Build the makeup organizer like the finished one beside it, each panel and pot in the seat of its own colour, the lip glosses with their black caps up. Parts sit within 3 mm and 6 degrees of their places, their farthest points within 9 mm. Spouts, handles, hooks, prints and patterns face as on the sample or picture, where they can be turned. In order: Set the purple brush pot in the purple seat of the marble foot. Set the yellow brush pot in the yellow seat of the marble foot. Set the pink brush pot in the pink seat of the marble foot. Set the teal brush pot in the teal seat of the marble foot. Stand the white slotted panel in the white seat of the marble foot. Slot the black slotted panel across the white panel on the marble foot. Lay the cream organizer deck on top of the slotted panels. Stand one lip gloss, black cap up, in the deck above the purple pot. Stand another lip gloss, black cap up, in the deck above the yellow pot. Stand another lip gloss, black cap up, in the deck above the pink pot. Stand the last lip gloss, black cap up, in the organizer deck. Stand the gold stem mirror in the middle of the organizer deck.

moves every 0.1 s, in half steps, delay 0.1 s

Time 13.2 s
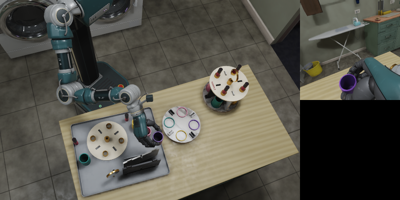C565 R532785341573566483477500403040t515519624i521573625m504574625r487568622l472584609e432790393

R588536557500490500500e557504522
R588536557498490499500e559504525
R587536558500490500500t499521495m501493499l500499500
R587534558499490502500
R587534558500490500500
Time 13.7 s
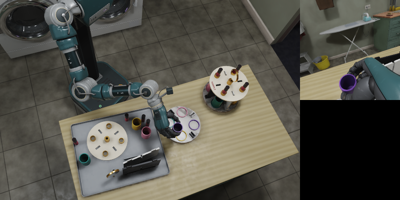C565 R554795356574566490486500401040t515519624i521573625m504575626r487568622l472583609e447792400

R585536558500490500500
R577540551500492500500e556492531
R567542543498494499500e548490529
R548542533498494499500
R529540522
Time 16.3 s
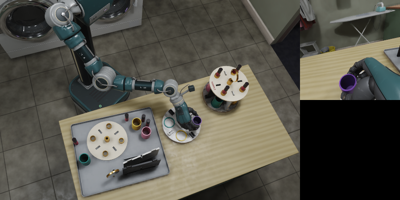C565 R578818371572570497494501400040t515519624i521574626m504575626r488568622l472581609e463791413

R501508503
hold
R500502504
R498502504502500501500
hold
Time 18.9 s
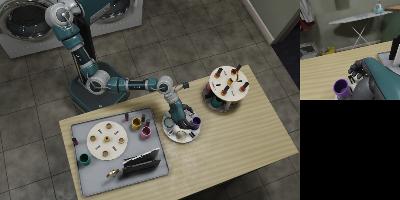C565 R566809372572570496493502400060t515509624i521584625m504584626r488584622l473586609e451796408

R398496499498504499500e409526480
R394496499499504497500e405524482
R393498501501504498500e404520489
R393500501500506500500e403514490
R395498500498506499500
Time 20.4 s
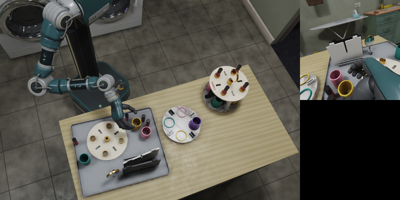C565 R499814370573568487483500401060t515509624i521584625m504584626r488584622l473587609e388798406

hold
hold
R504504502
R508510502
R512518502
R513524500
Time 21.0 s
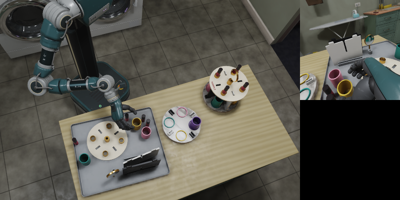C565 R500816369573568487483500401060t515509624i521584625m504584626r488584622l473587609e389800407

R513528500
R513528500t500503500i500497500m500497500r500497500l500498500
R511522501t500506500i500495500m500495500r500495500l500496500
R506514501m500495500l500496500
Rt500505500i500495500m500495500r500495500l500496500
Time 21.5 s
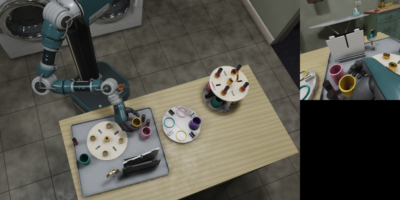C565 R504822369572568487483500401053t515513624i521581625m504581626r488581622l473583609e392802409

Rt500504500i500495500m500494500r500495500l500496500
Rt500504500i500495500m500494500r500495500l500496500
Rt500504500i500495500m500494500r500495500l500496500
Rt500499500i500495500m500499500r500495500l500496500
Ri500495500r500495500l500496500
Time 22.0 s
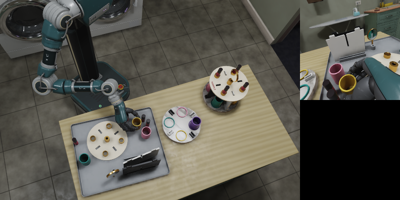C565 R504823369573568487483500401043t515516624i521574626m504574626r488574622l473577609e392802409

Rt500508499i500497499m500497499r500495500l500493500
Rt501518497i500494498m500495498
Rt502525495i499491498m500493498
R499494502t502522495
R499486502i499488498m500492498r500496499l500499500
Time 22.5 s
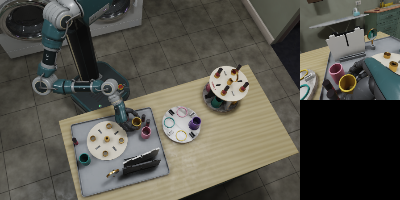C565 R504823369572568487483500401040t515519624i521573625m504574625r488569622l473570609e392802409

R501474503m500491498e500490487
R500462504t500520496
R500448504
R501440503
R506436501
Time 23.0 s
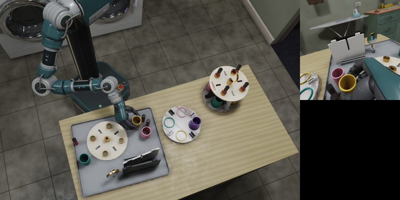C565 R504814369573568487483500401040t516518624i521573625m504573626r488567622l472569609e393800406

R516434500500498500500e525484470
R536444497500496500500
R558456490500494500500
R584472484500492500500t499522495
R600484479499492502500
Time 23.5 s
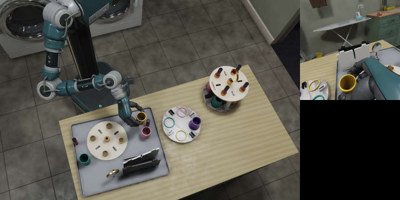C565 R513800367573568490486500401040t516518624i521573625m504573626r488567622l472569609e407799400

R605498479499490502500e594492487
R605508479500490500500e587488490
R601522478500492500500e582490499
R600532479500492500500e581490505
R597540480498492499500e578488508
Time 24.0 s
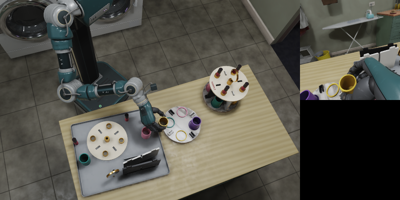C565 R540803361573569496494500400040t515518624i521573625m504573626r487567622l472569609e431796398

R590544481498492499500
R575542484498494499500
R556538489500494500500
R532526495
R514518499
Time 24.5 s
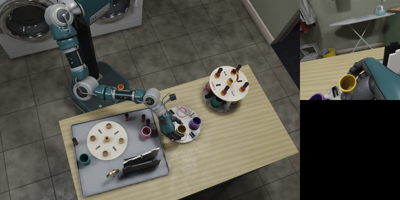C565 R560813357573569501501500400040t515518624i521573625m504573626r487567622l472569609e445793401

Rt499521496
hold
R499500502
hold
hold
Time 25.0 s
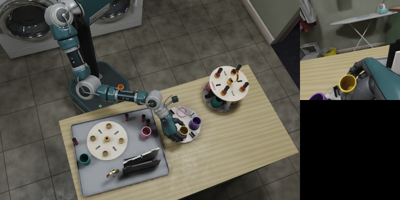C565 R561815356573569500500500400040t514518624i521572625m504573626r487567622l472569609e446794402

R499500502
R500502500
R500506500
R500508500
R499510502
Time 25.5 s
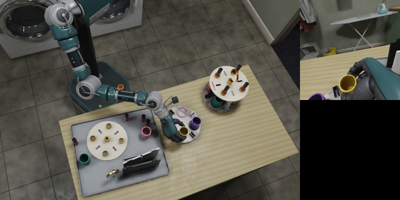C565 R561816356573569500500500400040t514518624i521572625m504573626r487567622l472569609e446794402

R499510502
R501508503
R501508503
R501508503
hold
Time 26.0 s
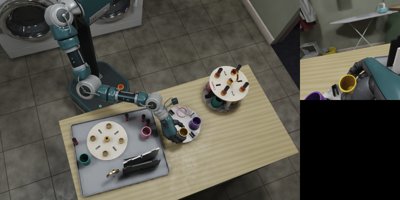C565 R561819356573569500500500400040t514518624i521572625m504573626r487567622l472569609e446794403

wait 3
R499502502
hold
hold
R501500503t500511498i500495499m500496499r500499500
R501498503t499500500i499500500m500499500r500500501
Rt500499500i500501500m500501500r500501500l500501500
Rt500499500i500502500m500502500r500502500l500502500
Rt500499500i500502500m500503500r500503499l500503500
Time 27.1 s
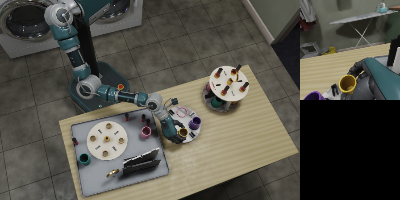C565 R561819356573569500500500400044t515515624i520574625m504575626r487569622l472571609e446794403

Rt500498500i500503500m500503500r500503500l500504500
Rt500492500i500508500m500508500r500511500l500513500
Rt500493500i500509500m500508500r500512500l500514500
Rt500496500r500512500
hold
Ri501501500
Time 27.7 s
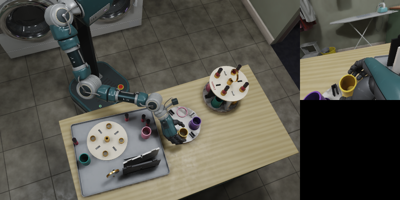C565 R561819356573569500500500400060t514509625i520584625m504584626r487583622l472586609e446794403

R496494503
R494488503
R489480503
R483472502
R465472501500496500500e464496478
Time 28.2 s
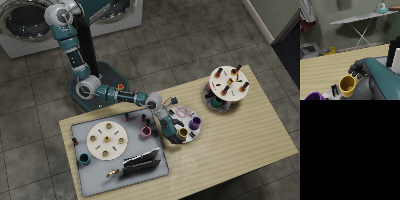C565 R560816356573569500500500400060t514509625i521584625m504584626r487584622l472586609e444794402

R449476502500490500500
R429486500501486498500
R415494502499482497500
R403502502501478498500
R399506502501476498500e378476470
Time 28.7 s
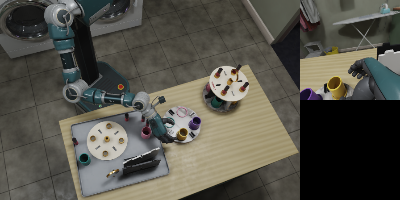C565 R543812356573568508511500401060t514509625i521584625m504584626r487584622l472586609e422794395

R398506499501476498500
R400508500501476498500
R412506502501480498500
R426506503501482498500
R449504502500488500500
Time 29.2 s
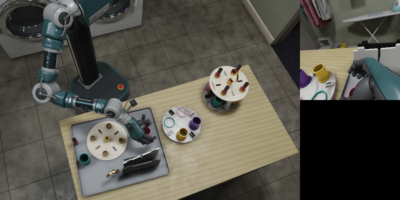C565 R518814356571566523530500405060t514509625i521584625m504584626r487584622l472586609e394784390

R470502502500492500500
R487500502
hold
hold
hold
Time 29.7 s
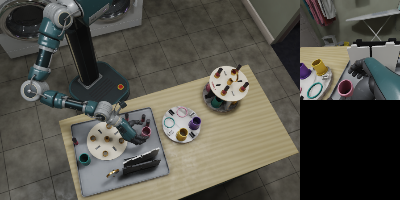C565 R512814356570566526535500406060t514509625i521584625m504584626r487584622l472586609e390781389

R503504504
R504510505
R509520505
R512526507
R514528508
R512526507t501503500i500497500m500497500r500497500l500498500
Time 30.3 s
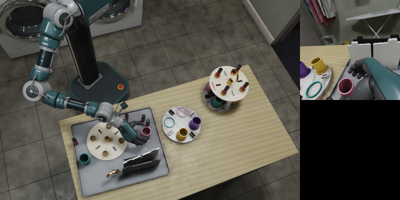C565 R514819356570566526535500406060t514509625i521584625m504584626r487584622l472586609e393784391

R509520505t501505500i500495500m500495500r500495500l500496500
R506514506m500495500l500496500e505502498
Rt500504500i500495500m500494500r500495500l500496500
Rt500504500i500495500m500494500r500495500l500496500
Rt500504500i500495500m500494500r500495500l500496500
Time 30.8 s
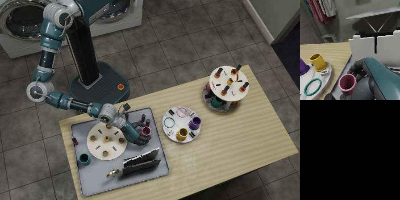C565 R516823357570566526535500406049t515514625i521578626m504578626r487578622l472581609e394786391

Rt500504500i500495500m500494500r500495500l500496500
Rt500499500i500495500m500499500r500495500l500496500
Ri500494500r500494500l500496500
Rt500504500i500498500m500497499r500494500l500494500
Rt501515498i499496499m500495499l500494500
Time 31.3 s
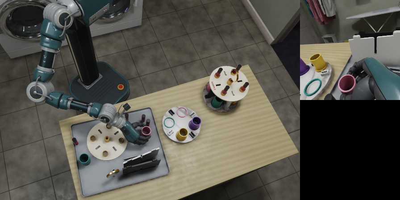C565 R516823357570566526535500406044t515514625i521572626m504574626r487570622l472575609e394786391

Rt501523496i499493498m500493498
R499494502t501524495i499490497
R499486502t501523495i500487497m501491498r500498500l500498500
R501474503l500498500
R501464503m501490497
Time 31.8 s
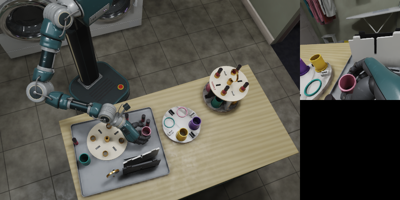C565 R516821357570566526535500406040t516518624i521573625m504573626r487567622l472569609e394785391

R506458506r500496499
R515456506
R536462508500502500500
R559470509500506500500
R582482513500508500500
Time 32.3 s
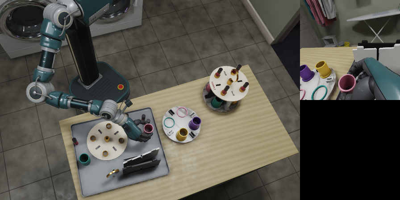C565 R521812357571566526534501406039t516518625i521572625m504573626r487566622l472568609e400785389

R597488514500508500500
R599492522497508501500
R595492531497510501500
R582492549498510499500e587520524
R571492566500510500500
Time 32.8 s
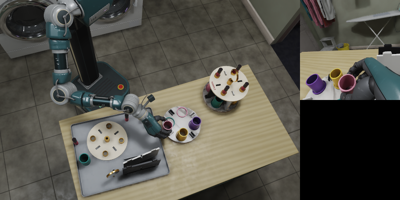C565 R545809362572566520526500404039t516518625i521572625m504573626r487565622l472568609e426792394

R561492581500510500500
R553494590500508500500
R545504588497508501500
R538514573497506501500e543518539
R527524551500504500500
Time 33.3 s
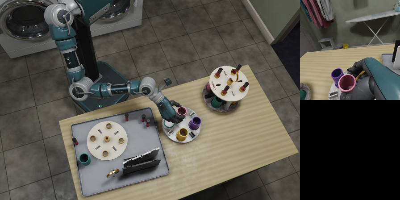C565 R560809383573567514519500402039t516518625i521572625m504573626r487565622l472568609e441799405

R513528530
R505526516500502500500t499523495r501498499
R502516505
R501508503
hold
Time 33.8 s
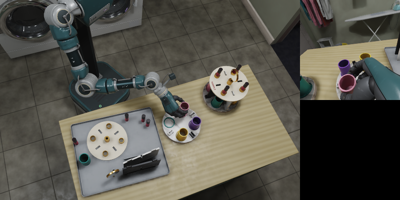C565 R563815388573567513517500402039t515518625i521572625m504573626r488566622l472568609e442801408

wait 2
R499500502
R499504502501500503500
R500506500502500505500
R502506501502500505500
R502508501
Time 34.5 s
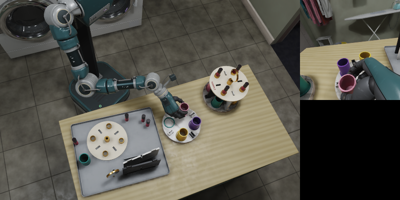C565 R563816388571569514517501402039t515518625i521572625m504573626r488566621l472568609e443800408

R501510503
R499510502
R499510502
R499508502
R500506504t501523495
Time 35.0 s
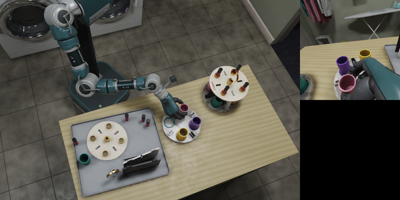C565 R563819388571569514517502402039t515518625i521572625m504573626r488566621l472568609e443801409

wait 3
R501500503t500512498i500494499m500495499r500499500
R502498501t499500500i499500500m500500501r500500501
Rt500499500i500501500m500501500r500501500l500501500
Rt500499500i500502500m500502500r500502500l500502500
Rt500499500i500502500m500502499r500503499l500503500
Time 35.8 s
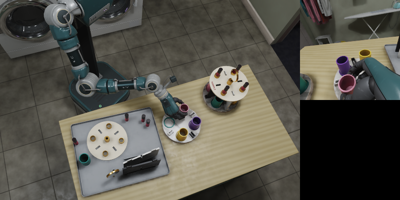C565 R563819388571569514517501402043t515515625i521573625m504574626r488567622l472568609e443801409

Rt500498500i500503500m500503500r500504500l500504500
Rt500493500i500508500m500508500r500511500l500513500
Rt500493500i500509500m500509500r500512501l500516500
Rt500496500r500512500
Rr500508500
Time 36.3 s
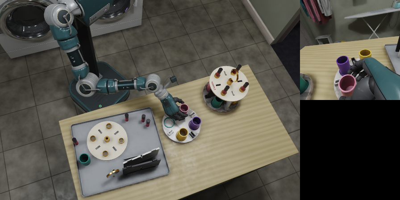C565 R563819388571569514517502402059t515509625i521583625m504583626r488580622l472585610e443801409

R498498504
R496494503
R495488502
R491476500
R485466499e491490484
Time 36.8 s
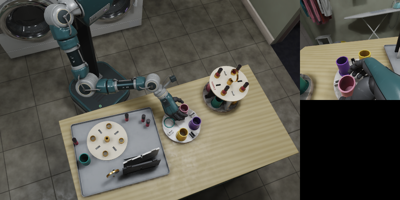C565 R562817387571569514517501402060t515509625i521583625m504584626r488584622l472587609e442801408

R473462492500502500500e482490479
R458464486500506500500e470494479
R437474473500510500500
R422482467500514500500
R413490459500516500500
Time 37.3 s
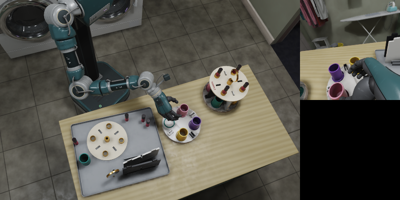C565 R549809381572569509511502401060t515509625i521583625m504584626r488584622l472587609e433800404

R408496457498516499500e422502485
R404498455498516499500e417498485
R404498455498518499500e418494487
R404498455500518500500e418492492
R404498455500518500500e417488494
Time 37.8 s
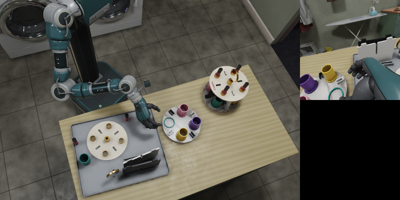C565 R525809368573568497495501400060t515509625i521583625m504584626r488584622l472587609e412800400

R404496455501518498500e418484496
R406496456498518499500e418478496
R406496456498516499500
R406498456498516499500
R404498455500518500500
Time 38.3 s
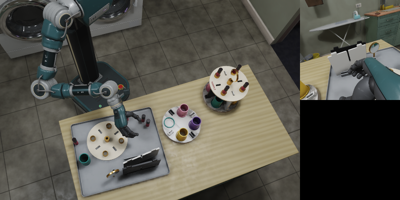C565 R500808355572568486480500402060t515509625i521583625m504584626r488584622l472587609e390794400

R404498455500518500500e424460502
R404498455498518499500e424454502
R406496456498518499500e426452506
R406496456500518500500
R407496454500518500500
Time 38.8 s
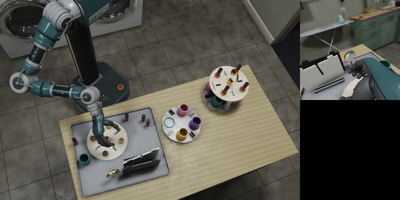C565 R474807343569567474465501406060t515509625i521583625m504584626r488584622l472587609e371783402

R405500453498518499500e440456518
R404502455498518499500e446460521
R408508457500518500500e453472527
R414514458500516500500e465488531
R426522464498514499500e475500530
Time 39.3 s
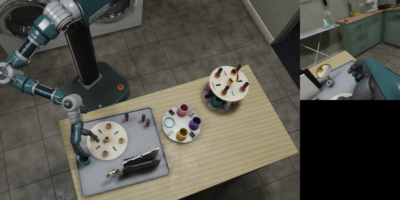C565 R450809330565567464451501413060t515509625i521583625m504584626r488584622l472587609e358775408

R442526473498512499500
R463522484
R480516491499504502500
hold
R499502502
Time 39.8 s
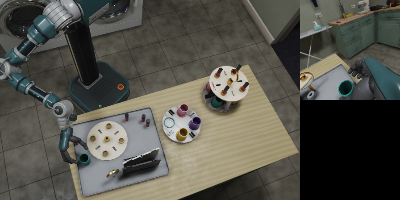C565 R441814325563566459446500416060t515509625i521584625m504584626r488584622l472587609e356777412

hold
hold
R502504501
R504510500
R508520498
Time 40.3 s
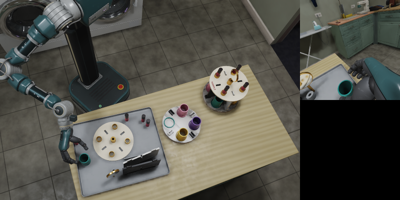C565 R441815325563566459446500416060t515509625i521584625m504584626r488584622l472587609e357777412

R511526497
R512530495e515514494
R511528497t500503500i500497500m500497500r500497500l501498500
R508522498t500505500i500495500m500495500r500495500l501496500
R505512498m500495500
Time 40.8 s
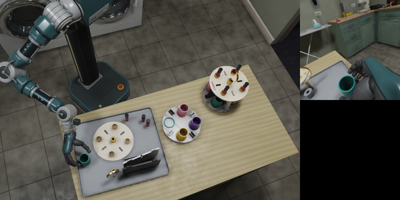C565 R444822323563566459446500416055t515511625i521581625m504582626r488582622l473584610e360782411

R502504501t500504500i500495500m500495500r500495500l500496500
R501500503t500504500i500495500m500495500r500495500l500497500
Rt500504500i500495500m500495500r500495500l500497500
Rt500504500i500495500m500494500r500495500l500497500
Rt500504500i500495500m500494500r500495500l500497500
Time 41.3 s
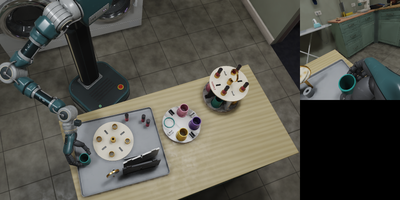C565 R444823323563567459446500416043t515516625i521574626m504574626r488575622l473579610e361782411

Rt500500499i499500500m500494500r500495500l500497500
Rt500506499i500498499m500499499r500495500l500493500
Rt501515498i500494499m500498499l500493500
Rt501523496i500489498m500497498
R501494503t501523495m500494498
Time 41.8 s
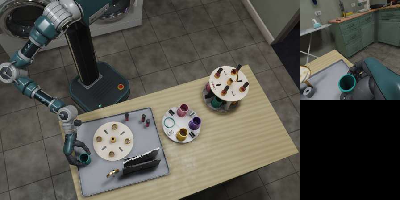C565 R444823323563567459446500416040t516518624i521574625m504574626r488568622l473571610e361782411

R499486502t501522495i499486497m500491498r500498500l500497500
R499474502
R501464503r500496499
R507456504r500496499e492472485
R517456507500498500500
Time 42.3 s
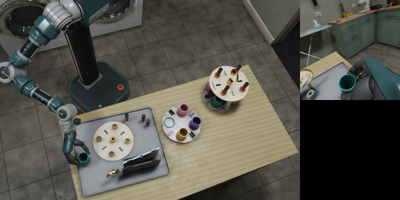C565 R444816323563566459446500416039t516519624i521573625m504573626r487567622l473568610e359779409

R537462511499496502500
R560474515499492502500
R582486517500490500500
R598496521500490500500
R606500523500488500500e570540472
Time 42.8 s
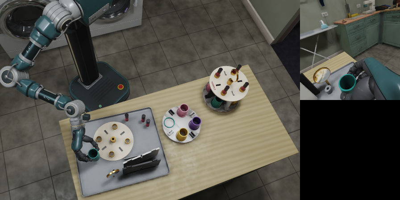C565 R461811326565567463451499413039t516519624i521573625m504573626r487566622l473568610e368782403

R607500524500488500500e574538477
R604500522500488500500
R605500525500488500500
R604500527500488500500
R605500530500488500500e583528490
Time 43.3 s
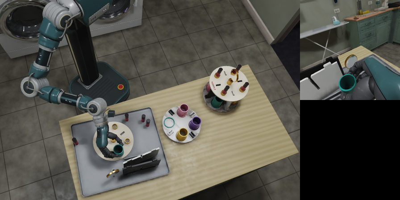C565 R489812332568567471461499408039t516519624i521573625m504573626r487566622l473568610e390792399

R598500537500488500500e576522494
R592500548500488500500t499522495r500498499e571522500
R588500559500488500500e567522507
R584500568500488500500e562522511
R582500572500488500500e560520515
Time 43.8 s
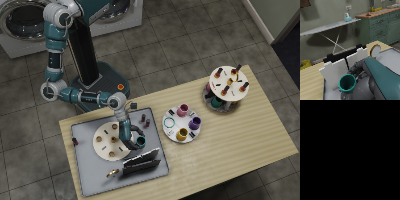C565 R514812345571567478471500404039t515519624i521573625m504573626r487567621l473568610e409798399

R581500573500488500500e562518516
R581498573500488500500e564514517
R581500573500488500500e565512519
R580502571500488500500e564510521
R575504568500488500500e561508522
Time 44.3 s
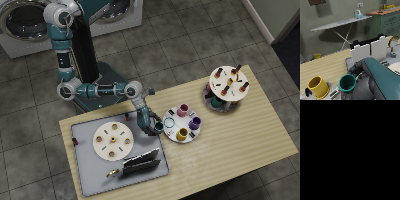C565 R535813364572568486481500402039t515519624i521573625m504573626r487567621l473568610e425802404

R561508556500490500500e549506520
R545508543498494499500e537504516
R527510526498496499500
R513508514500498500500
hold
